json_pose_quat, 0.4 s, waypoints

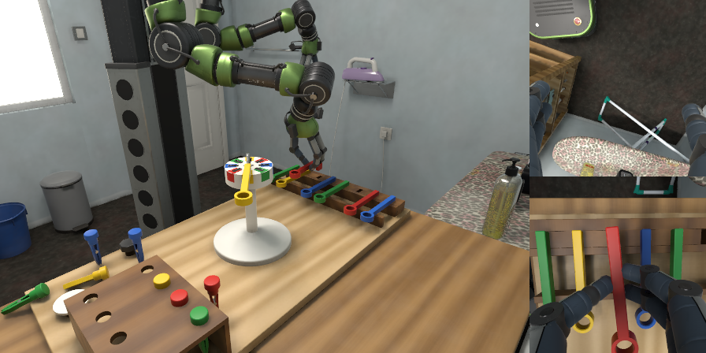R 454 -101 105, 17 20 -97, 93 -36 9, 6, tips 0 -12 144, 12 11 146, -12 11 146. L 330 382 260, 0 0 -100, 17 99 0, 126, tips 0 75 145, 12 -74 147, -12 -74 147. Base. Camera 655 -944 449, -34 85 -41, 93 36 -3
{"right": {"position": [0.454, -0.101, 0.105], "rotation": [0.035, -0.814, -0.566, -0.127], "gripper": 0.006, "thumb": [0.000, -0.012, 0.144], "index": [0.012, 0.011, 0.146], "middle": [-0.012, 0.011, 0.146]}, "left": {"position": [0.330, 0.382, 0.260], "rotation": [0.001, 0.084, 0.996, -0.001], "gripper": 0.126, "thumb": [0.000, 0.075, 0.145], "index": [0.012, -0.074, 0.147], "middle": [-0.012, -0.074, 0.147]}, "base": [0.000, 0.000, 0.000]}

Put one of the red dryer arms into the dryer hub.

{"right": {"position": [0.446, -0.155, 0.172], "rotation": [-0.124, -0.529, -0.822, -0.174], "gripper": 0.000, "thumb": [0.000, 0.007, 0.135], "index": [0.012, -0.006, 0.139], "middle": [-0.012, -0.006, 0.139]}, "left": {"rotation": [0.002, 0.084, 0.996, -0.001]}}
